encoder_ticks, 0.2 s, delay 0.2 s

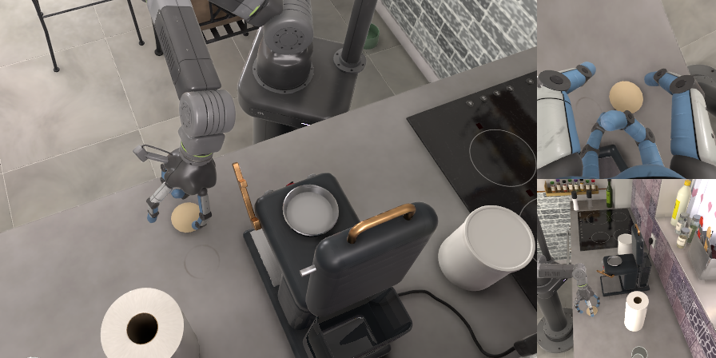R joints 73 51 95 110 109 -76 76, 510 -93 44, 28 -20 -94, -76 55 -34, 30, tips 0 -66 146, 46 -1 147, 0 -21 94, -53 0 148. Camera 857 152 911, -46 -9 -88, -26 96 3
2883,2627,3131,3299,3287,1187,2907,30,0,-66,146,46,-1,147,0,-21,94,-53,0,148

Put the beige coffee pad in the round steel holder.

2854,2621,3121,3282,3291,1182,2916,29,0,-66,146,46,0,147,0,-21,95,-53,1,148
